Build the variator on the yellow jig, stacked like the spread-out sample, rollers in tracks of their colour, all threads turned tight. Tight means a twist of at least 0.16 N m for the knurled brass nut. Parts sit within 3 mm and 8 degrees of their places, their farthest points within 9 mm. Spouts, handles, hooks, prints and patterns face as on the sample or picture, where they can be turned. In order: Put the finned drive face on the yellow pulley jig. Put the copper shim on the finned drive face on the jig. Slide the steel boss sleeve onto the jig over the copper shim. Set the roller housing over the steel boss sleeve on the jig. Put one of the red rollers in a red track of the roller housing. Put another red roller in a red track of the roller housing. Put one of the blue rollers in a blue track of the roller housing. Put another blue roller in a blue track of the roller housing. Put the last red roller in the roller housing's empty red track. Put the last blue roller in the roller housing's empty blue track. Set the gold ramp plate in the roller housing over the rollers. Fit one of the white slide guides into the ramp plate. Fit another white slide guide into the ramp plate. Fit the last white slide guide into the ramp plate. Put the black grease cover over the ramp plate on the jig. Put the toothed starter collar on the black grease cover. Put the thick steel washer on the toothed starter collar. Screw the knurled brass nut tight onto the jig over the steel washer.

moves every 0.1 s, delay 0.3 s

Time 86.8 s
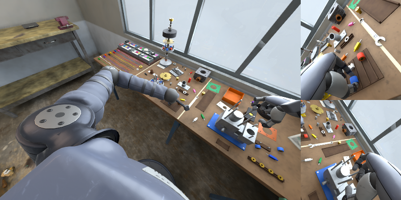C552 R607589302500600500518500598025t516519606i516575608m506543574r490540566l478539559e632550203 L537643359484598513438500422006t515470624i516441625m506456574r490459566l478461560e451576349 E535552

L500494500500498500500t501488497m500500497r500500497l501499497
L499488501500495500500m500500497
L497480505500485500500m500500497r500500497l500500498e508492503
L494476510500474500500m500500497r500499497l500500498
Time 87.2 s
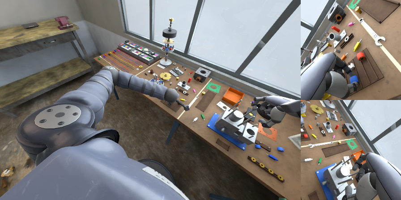C552 R607589302500600500518500598025t516519606i516575608m506543574r490540566l478539559e632550203 L536642359483598513439500421005t515469624i516442625m506456570r490460562l479461556e451576349 E535552

L489475517500467500500
L483478523500464500500m500500497r500499498l500499498
L480479527500464500500
L480479527500464501500e510493502
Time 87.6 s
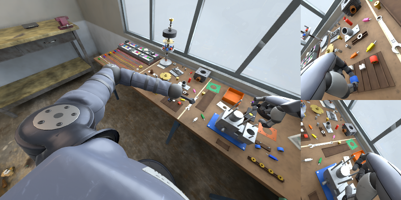C552 R607589302500600500518500598025t516519606i516575608m506543574r490540566l478539559e632550204 L533633363481598507468500405005t515468624i516442625m507456566r490459558l479460553e455573350 E535552

L480478528500464501500m500499498r500499499l500499499e511491502
L479477528500464501500e510486503
L477477529500464500500e509478505
L476476531500464500500e509470506
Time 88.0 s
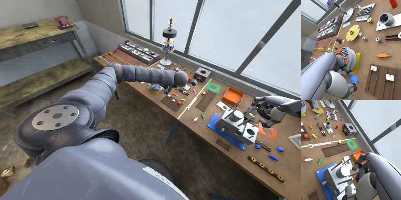C552 R607589302500600500518500598025t516519606i516575608m506543574r490540566l478539559e632550203 L525624374480598495522500403005t515468624i516441625m507456564r490458557l478459552e459571350 E535552

L476478531500464501500e510469504
L478483528501464501500e513473502
L483498521501464500500e517484500
L489513514500466500500e523498498
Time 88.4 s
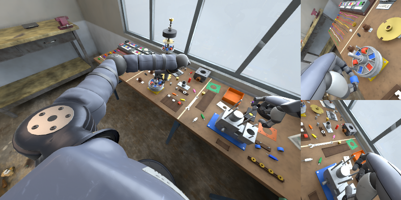C552 R607589302500600500518500598025t516519606i516575608m506543574r490540566l478539559e632550203 L515614387485598485570500428005t515468624i516441625m507455563r490458557l478459551e463560352 E535552

L494526508500474500500e522505497
L497531503500483501500e519506496
L499526501500492500500
L500517500
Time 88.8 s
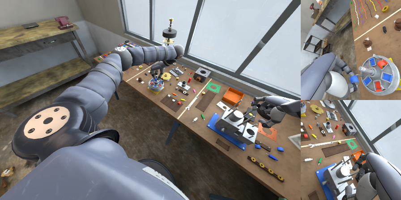C552 R607589302500600500518500598025t516519606i516575608m506543574r490540566l478539559e632550203 L510616393493598480594500466005t515468624i516441625m507455563r490458557l478459551e469556352 E535552

L500509499501500500500
Lt502488497r500499499
L500500500500500500500
hold
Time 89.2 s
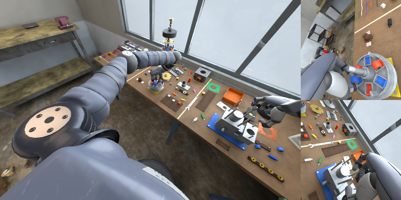C552 R607589302500600500518500598025t516519606i516575608m506543574r490540566l478539559e632550203 L510626394495598480597500476005t515468624i516441625m507455563r490458557l478459551e475559351 E535552

hold
L499503500500498500500
L498506501500496500500
L499508500
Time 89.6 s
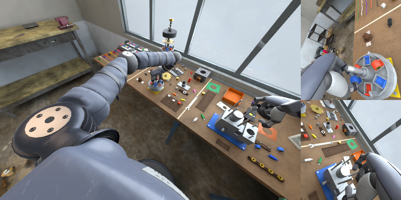C552 R607589302500600500518500598025t516519606i516575608m506543574r490540566l478539559e632550203 L510626394495598480597500476005t516468624i516441625m507455563r490457556l478458551e475560350 E535552

L500507500
L500505500
hold
hold
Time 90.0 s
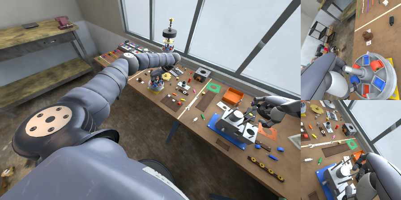C552 R607589302500600500518500598025t516519606i516575608m506543574r490540566l478539559e632550203 L509629394495598480598500480005t516468624i516441625m507455563r490457556l478458551e476562350 E535552

hold
Lt501494498i501505498
Lt500501500i500501500
Lt500502500i500499500
Lt500503500i500498500
Li500498500
hold
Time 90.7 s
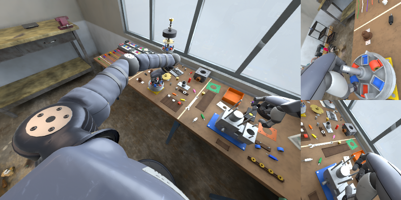C552 R607589302500600500518500598025t516519606i516575608m506543574r490540566l478539559e632550203 L509630394495598480598500480007t515470624i516440625m507455563r490457556l478458551e476562350 E535552

L500497500t500499500i499498500m500501504r500501504l500500502
L500492500t500499500i499498500l500501503
L500488500i500498500m500501508r500502507l501502506
L500487500i500499500
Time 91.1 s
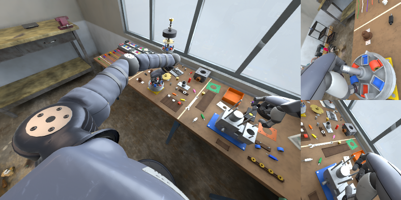C552 R607589302500600500518500598025t516519606i516575608m506543574r490540566l478539559e632550203 L509630394495598480598501480010t515472624i516438625m507455563r490457556l478458551e476562350 E535552

L500489500m500500505r500502503l501501504
Lr500500502l500500502
Lm499500502r500500502l500500502
hold
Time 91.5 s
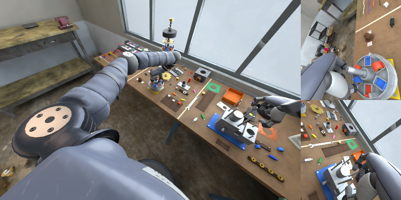C552 R607589302500600500518500598025t516519606i516575608m506543574r490540566l478539559e632550203 L509625394495598480598501480010t515471624i516436625m507457571r490459563l479461557e475560351 E535552

hold
Lm500500501
Rt501499504i499503505
Rt502492512i498513514
Rt501481517i498523516
Rt499473512i500525508
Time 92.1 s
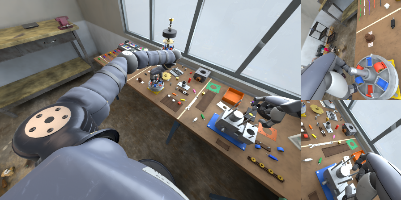C552 R607589302500600500518500598025t516519606i516575608m506543574r490540566l478539559e632550203 L509624394495598480598500480010t515471624i516436625m506457574r490460565l479461559e475559351 E535552

Rt500479504i501514501
Rt498490499i501506499
Rt498496499
hold
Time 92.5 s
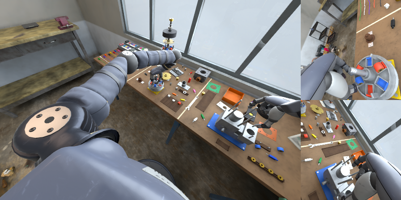C552 R607589302500600500518500598063t517495624i514603624m506543574r490540566l478539559e632550203 L509624394495598480598500480010t515471624i516436625m506457574r490460565l479461559e475559351 E535552

hold
R501494500500501499500t500509501i500496501 L499494500e499493501
R504489498500502498500t500512502i500488502 L499487500e499486502
R517493493499504497500t500512501i500486502 L500474500e497480502
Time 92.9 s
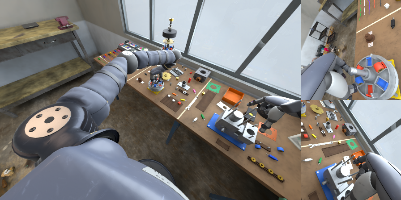C552 R607589302500600500518500598072t515488623i515606624m506543574r490540566l478539559e632550203 L510624394495598480598500480010t515471624i516436625m506457574r490460565l479461559e475559351 E535552

R532503487498506495500t500511500i500487500 L500465499e496473502
R542512484499507494500t500510500i500489500 L501462499500503500500e496465500
R547517482499507494500t500510500i500490500 L502466499501509500500e494464499
R549519482498507494500t500511500i500488500 L502478499502519499500e487471500
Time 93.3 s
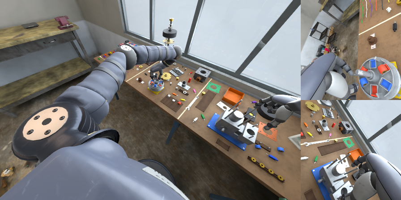C552 R614587300505600498524500597049t515503625i515590626m506543574r490540566l478539559e632549200 L510614394496598480598500480010t515471624i516436625m506457574r490460566l479461559e474551351 E535552

R547519483497507493500t500510500i500489500 L502490500503528498500e477478500
R543524484497508493500t500509500i500488500 L501496500504533497500
R537531486498508493500t500509500i500494500 L502496500504534497500
R525542491t500501500 L503495499504533496500
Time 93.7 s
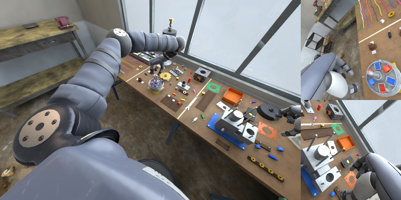C552 R635595292513599495534500594029t515516625i515576626m506543574r490540566l478539559e630551192 L510604394492599485589500455010t515471624i516436625m506457574r490460566l479461559e468538352 E535552

R513550495t500504499i500493499m500500499r500500499l501500499 L503495499503533496500
R505554498i500498500m500500501r500500501l501500500 L503495500502533496500
R500554500t500504499i500497499m499500500r499500500e500513507 L502495500502533495500
R499551501t501507499i501494499m500500498r500501498l500500498 L501496500502533494500
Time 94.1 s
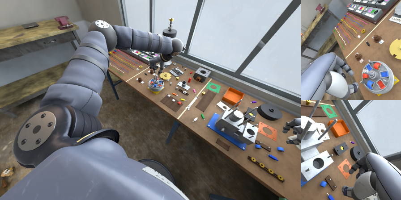C552 R647612288519598492540500592019t515522625i515568626m506543574r490540566l479539559e630556189 L511602394492600494556500417010t515471624i516436625m506457574r490460566l479461559e454534352 E535552

R499545500t500500501i500499500m500501500r499500500l500500501 L501498500501531495500
R499533499t500503500i500497500m500500499r500500499l500500499 L501500500501524496500
R499520500t499498501i499505501m500500502r500500501l500500501 L500501500501516497500
R500509500t500499500r500500501l500500501 L500501500500508499500
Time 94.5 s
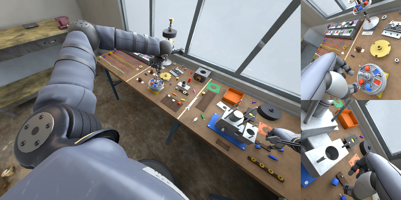C552 R647634288519598492540500592011t515528624i516563625m506543573r490541565l479539558e630562192 L512601394498600499511499401010t515471624i516436625m506457574r490460566l479461559e439535350 E535552

hold
R500500500i500501500 L500500500
L499500500500500500500
hold
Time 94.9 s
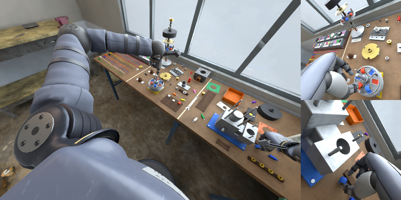C552 R647639288519598492540500592015t515526624i515568626m506543575r490540566l478539560e630564193 L513601394500600500495500400010t515471624i516436625m506457574r490460566l479461559e434536349 E535552

R500500500
R500505500499501500500
R500510499
R500511499
R500509500
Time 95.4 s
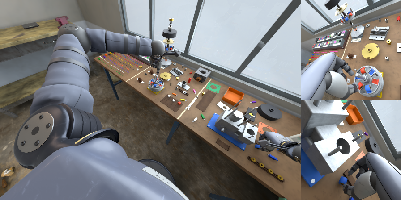C552 R647640288519598492540500591014t515526624i515567626m506543575r490540566l478539560e630565194 L512601394500600500495500400010t515471624i516436625m506457574r490460566l479461559e434536348 E535552

R499505500 L500500499
hold
hold
hold
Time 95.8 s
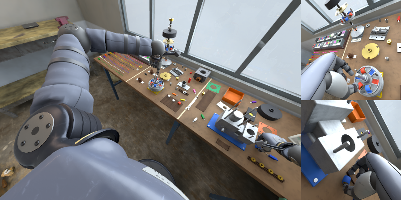C552 R647644288519598491541501591014t515526624i515567626m506543575r490540566l478539560e629566195 L512601394500600500495500400010t515471624i516436625m506457574r490460566l479461559e434536348 E535552

Rt500505500i500494500
hold
Ri500494500
Rt500504500i501494500
Ri501494500
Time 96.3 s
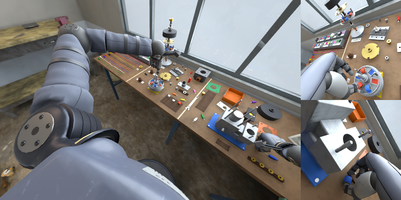C552 R647644287519598491541501591009t515530624i515563626m506543575r490540566l478539560e629566194 L512602394500600500495500400010t515471624i516436625m506457574r490460566l479461559e434536348 E535552

Rt500501500i500497499
Rt501506498i501493497m500500498r500500499l501500499
Rt501511496i502489495m500500497r500500497l501500497
R500497500t501514496i502488496m500500497
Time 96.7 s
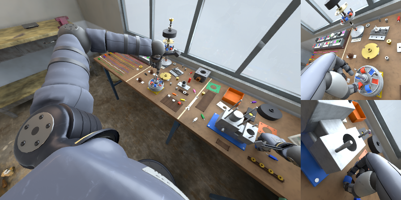C552 R647644287519598491541501591006t515531625i516560626m506543575r490540566l478539560e629566194 L512602394500600500495500400010t515471624i516436625m506457574r490460566l479461559e434536348 E535552

R500490500m500500497r500500497l501500497
R500477500m500500497r500500497
R500463500i502487496m500500497l501500498
R500453502m500500497r500500497l500500498
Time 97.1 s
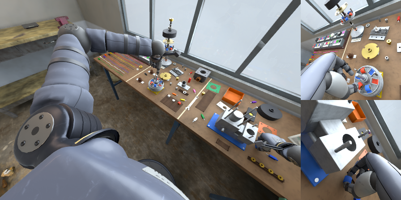C552 R647642287519598491541501591004t515532624i516559625m506544571r490540563l479539557e629566194 L512602394500600500495500400010t515471624i516436625m506457574r490460566l479461559e434536348 E535552

R499447504e502480496
R496449514500500500500m500500497r500501497l500500498
R493456527
R490466539499501500500m500500497r500501498l500501498
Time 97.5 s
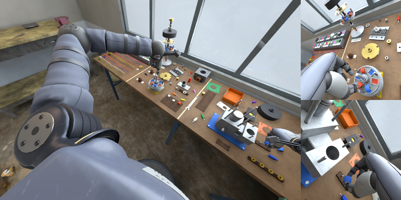C552 R647627288519598491541500591004t515532624i516559626m507544568r490540560l479539554e630561192 L512601394500600500495500400010t515471624i516436625m506457574r490460566l479461559e434536349 E535552

R488473547
R487477551500501500500
R486477551t502512496m500501498r500501499l500501499e497491551
R486478550500501500500 Le501499500
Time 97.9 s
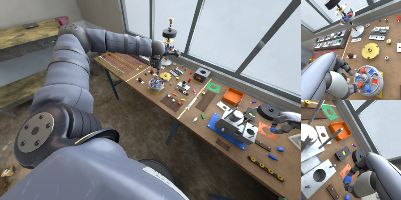C552 R643608303519598490542501591004t515532624i516559626m507544564r490541557l478540552e632556205 L512602394500600500495500400010t515471624i516436625m506457574r490460566l479461559e434536349 E535552

R487477550 L500499500
R487480549r499501499l500501500
R488485545500501500500
R491492534
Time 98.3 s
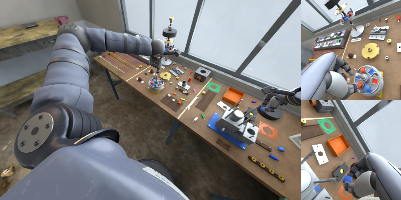C552 R637598325518598490543501590005t516532624i516559626m507545563r490542556l478541551e629551228 L513601394500600500495500400010t515471624i516436625m506457574r490460566l479461559e434536348 E535552

R495504518
R499510506
hold
hold
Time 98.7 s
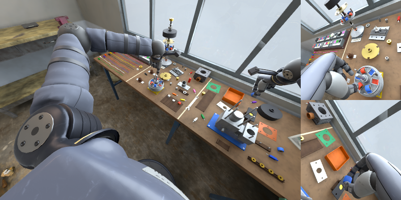C552 R633595340518598489544502590005t516532624i516559626m507545563r490542556l478542551e623550242 L513602394500600500495500400010t515471624i516436625m506457574r490460566l479461559e435536348 E535552

hold
R499500500
B500500503
B500500511
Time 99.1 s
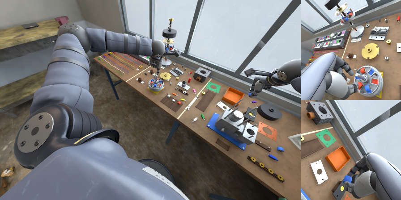C552 R633596340518598490544501590005t516532624i516559626m507545563r490542556l478542551e623551243 L512601394500600500495500400010t515471624i516436625m506457574r490460566l479461559e434536348 E535552

B500500523
L498500500 B500500535
R497499502 B500500547
L497500501 B500500556
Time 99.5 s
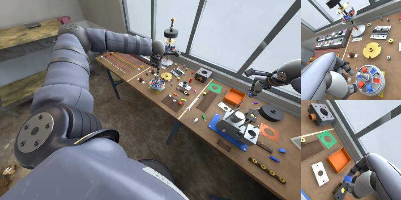C552 R633597340518598490544501590005t516532624i516559626m507545563r490542556l478542551e622551243 L512601394499600500495500400010t515471624i516436625m506457574r490460566l479461559e434536349 E535552

B500500564
B500500570
R499500500 B500500575
L499500500 B500500577
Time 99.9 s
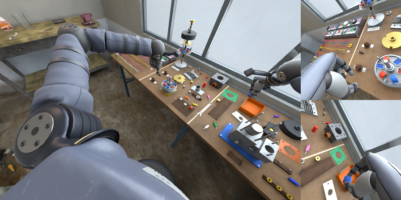C552 R633596341518598490544501590005t516532624i516559626m507545563r490542556l478542551e623551243 L512601394500600500495500400010t515471624i516436625m506457574r490460566l479461559e434536348 E535552

B500500577
B500500576
B500500573
B500500568
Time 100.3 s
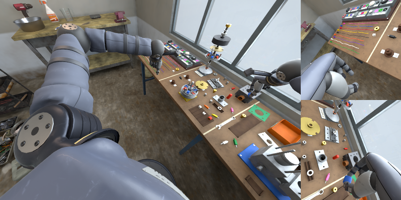C552 R632597341518598490544501590005t516532624i516559626m507545563r490542556l478542551e623551239 L512601394500600500495500400010t515471624i516436625m506457574r490460566l479461559e437536350 E535552

B499500560
B499500552
R501499499 L501499498 B500500542
B500500531
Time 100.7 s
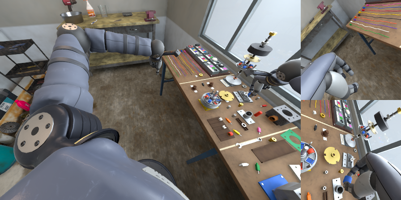C552 R633597341518598490544501590005t516532624i516559626m507545563r490542556l478542551e623551243 L512602394500600500495500400010t515471624i516436625m506457574r490460566l479461559e434536348 E535552

R502500499 L502500500 B500500518
L502500500
R502500497 L503499499
L502499499
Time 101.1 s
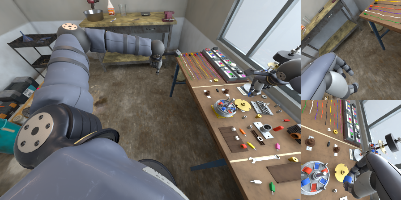C552 R633596341518598490544501590005t516532624i516559626m507545563r490542556l478542551e623551242 L512601394500600500495500400010t515471624i516436625m506457574r490460566l479461559e435536348 E535552

hold
hold
hold
E491499
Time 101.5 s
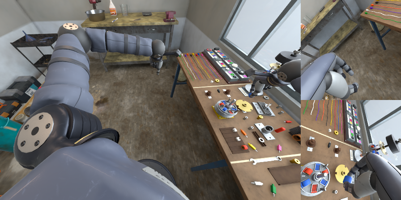C552 R633596340518598490544501590005t516532624i516559626m507545563r490542556l478542551e623551243 L512601394500600500495500400010t515471624i516436625m506457574r490460566l479461559e434536349 E535552

E468496
E436492
E402489
E376486
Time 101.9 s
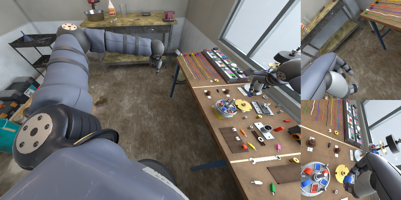C552 R631596343518598490542501591005t516532624i516559626m507545563r490542556l478542551e623551245 L510601394500600500497500400010t515471624i516436625m506457574r490460566l479461559e432536347 E534552

E361484
E360483
E373485
E399488
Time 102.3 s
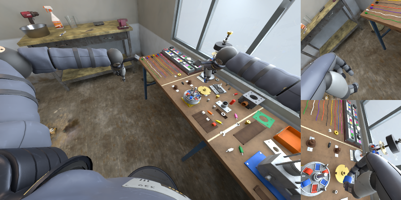C548 R564597391521598500494501600005t516532624i516559626m507545563r490542556l478542551e603552301 L432602378500600500545500411010t515471624i516436625m506457574r490460566l479461559e387537300 E506549

E434492
hold
hold
hold
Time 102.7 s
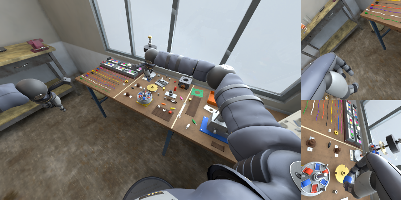C545 R484598401519598510449501586005t516532624i516559626m507545563r490542556l478542551e560553339 L373603330500600500581500441010t515471624i516436625m506457574r490460566l479461559e368538240 E479545

hold
hold
hold
R499501499
R497505499
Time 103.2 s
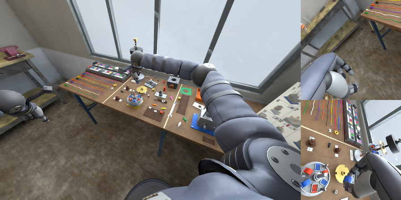C545 R476599400518598511445501583005t516532624i516559626m507545563r490542556l478542551e555553342 L369603324500600500584500445010t515471624i516436625m506457574r490460566l479461559e368538233 E476545

R497518499500499500500
R499531499
R500542500
R500546500
R500544500e497519498
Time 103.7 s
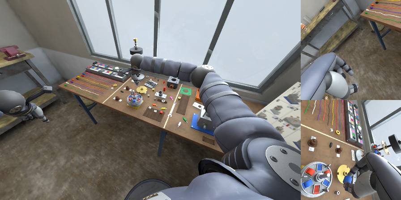C545 R475606400518598511444501583005t516532624i516559626m507545563r490542556l478542551e554557342 L369603324500600500584500445010t515471624i516436625m506457574r490460566l479461559e368538233 E476545

R500537499e498514498
R501526499
R501515500
R500507500
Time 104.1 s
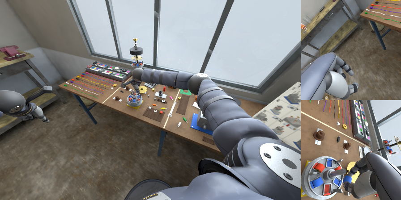C545 R475624400518598510444501583005t516532624i516559626m507545563r490542556l478542551e553565341 L369603324500600500584500445010t515471624i516436625m506457574r490460566l479461559e368538233 E476545

R500502500
hold
hold
hold
